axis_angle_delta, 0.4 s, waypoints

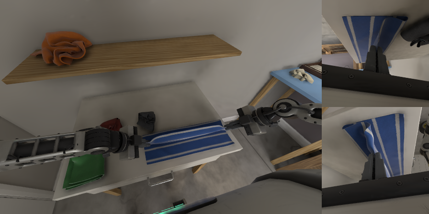R 311 -390 883, 31 41 -86, -95 14 -27, 2. L 328 -12 878, 15 -62 -77, 96 -8 25, 2. Base. Head -14 49. Camera 116 -19 1344, 64 -16 -75, -25 -97 0

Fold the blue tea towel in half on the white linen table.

right position: -1.6 -0.1 -2.0; rotation: -0.02 -0.94 -0.34 2.6; gripper: 0.0
left position: -1.6 -0.1 -2.0; rotation: -0.21 -0.75 0.63 2.9; gripper: 0.0
base: 0.0 0.0 0.0
